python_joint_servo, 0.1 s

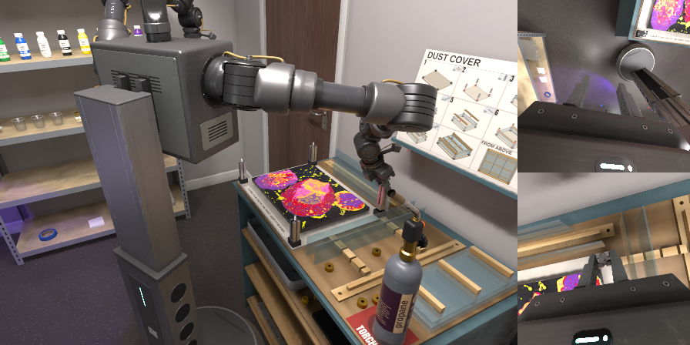R joints 76 62 -108 101 -47 -39 -29, 526 -494 974, 43 -26 -87, -50 -86 0, 24. L joints 142 38 -130 119 -67 32 -54, 452 301 1304, 0 0 -100, -60 -80 0, 50. Torso joints 916. Base. Camera -528 -733 1588, 70 53 -48, 58 -81 -3
right.servo_j([1.326, 1.088, -1.880, 1.769, -0.822, -0.687, -0.509])
right.gripper.move(0.024)
left.servo_j([2.479, 0.657, -2.272, 2.073, -1.176, 0.562, -0.935])
left.gripper.move(0.050)
torso.move(0.916)
base.move(0.000, 0.000, 0.000)

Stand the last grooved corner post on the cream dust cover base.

right.servo_j([1.315, 1.087, -1.882, 1.763, -0.806, -0.689, -0.519])
right.gripper.move(0.015)
left.servo_j([2.479, 0.657, -2.271, 2.073, -1.176, 0.562, -0.934])
